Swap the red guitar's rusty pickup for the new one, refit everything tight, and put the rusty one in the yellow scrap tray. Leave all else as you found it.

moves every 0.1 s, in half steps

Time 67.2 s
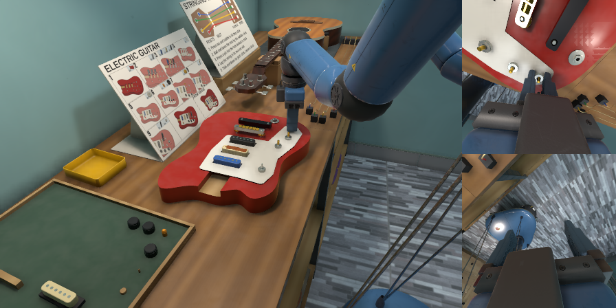C533 R613600493500600500574500567094e631563418 L533612461500600500499500600017e548552383

L500498500500392500500
L500496500500390500500
L501496502500390500500
L501496502500392500500
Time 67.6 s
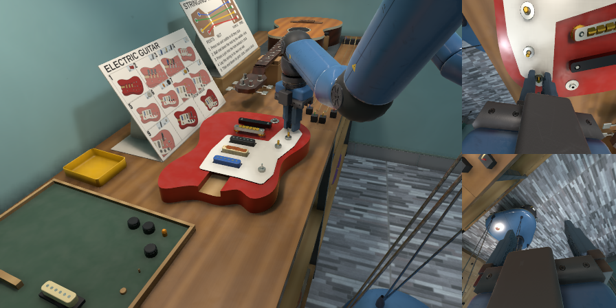C533 R613600493500600500574500567094e631563418 L533612461500600500433500574017e548552383

L501496502500392500500
L501496502500398500500
L500496500500438500500
L500498500500480500500
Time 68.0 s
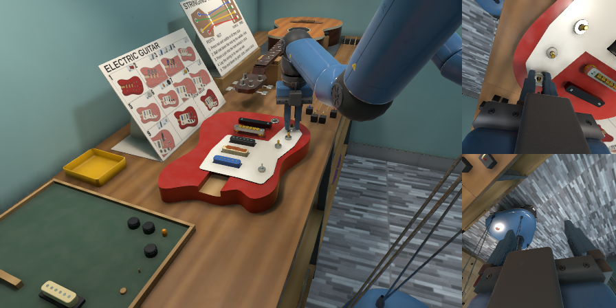C533 R613599493500600500574500567094e631563418 L533611461500600500400500505017e548551383

L500500500500496500500
hold
hold
L500490500
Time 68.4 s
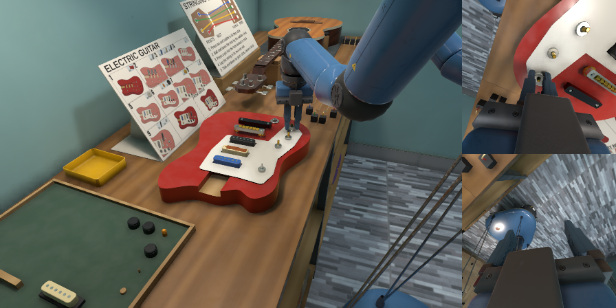C533 R613600493500600500574500567094e631563418 L533611461500600500400500503017e548551383

L500478500
L500468500
L496464495
L472466479500504500500
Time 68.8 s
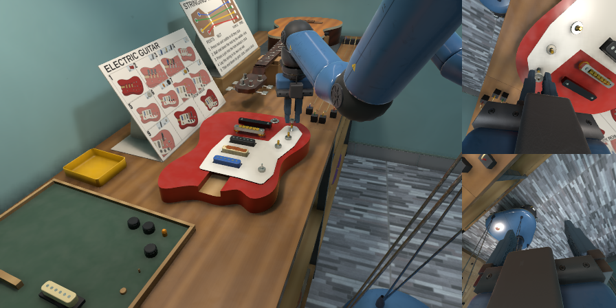C533 R613600493500600500574500567094e631563418 L533605461500600500400500503017e548552383

L442472459500508500500
L417480441500520500500
L402490430498534501500
L398496425498546501500
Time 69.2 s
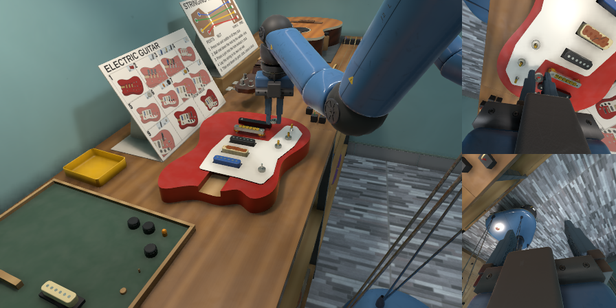C533 R613600493500600500574500567094e631563418 L516600449500600501402500518017e543555375

L398498425498556501500
L399500427500562500500
L399500427500564500500
L396500426499566503500
